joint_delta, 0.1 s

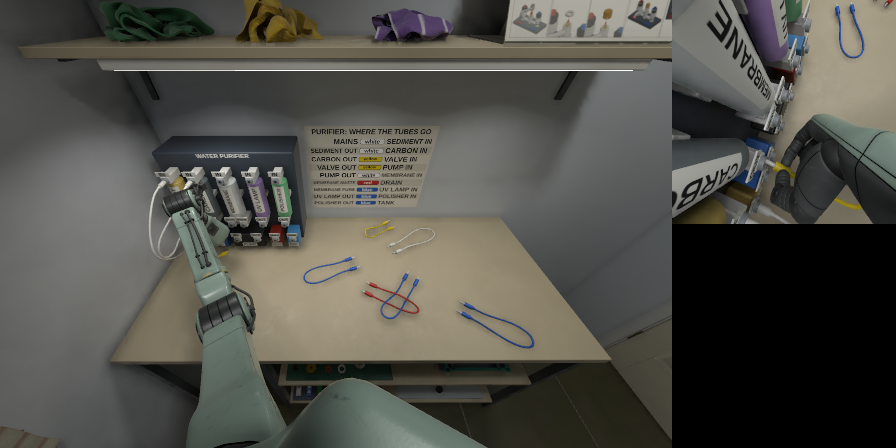R joints 30 51 63 -6 -93 139, 766 -411 143, 78 -10 -62, -61 -31 -73, 0, tips 23 42 128, 25 67 131, 8 54 75, -14 52 66. Torso joints 572. Base. Head -63 43. Camera 67 -74 758, 33 -66 -68, -89 -45 0

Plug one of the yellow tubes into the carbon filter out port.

R503509481501510499500t502517491i503483489m500500501r500499501 B500500500 E501500
